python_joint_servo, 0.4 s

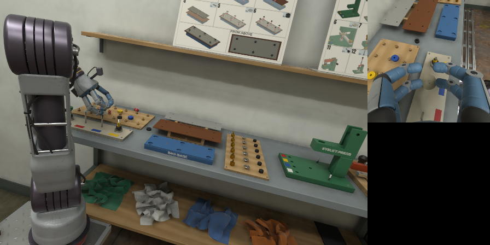R joints -37 -20 125 -41 94 -154, 550 -10 76, 18 -68 -71, -96 -26 1, 18, tips 18 -19 129, 18 15 128, -18 21 131, -18 -20 131. Torso joints 52. Base. Camera -172 -417 379, 92 14 -36, 21 -97 15
arm.servo_j([-0.649, -0.347, 2.187, -0.716, 1.641, -2.687])
arm.gripper.move(0.018)
arm.move_thumb(0.018, -0.019, 0.129)
arm.move_index(0.018, 0.015, 0.128)
arm.move_middle(-0.018, 0.021, 0.131)
arm.move_ring(-0.018, -0.020, 0.131)
torso.move(0.052)
base.move(0.000, 0.000, 0.000)

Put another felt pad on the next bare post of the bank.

arm.servo_j([-0.659, -0.346, 2.192, -0.706, 1.642, -2.677])
arm.move_middle(-0.018, 0.015, 0.128)
arm.move_ring(-0.018, -0.015, 0.128)
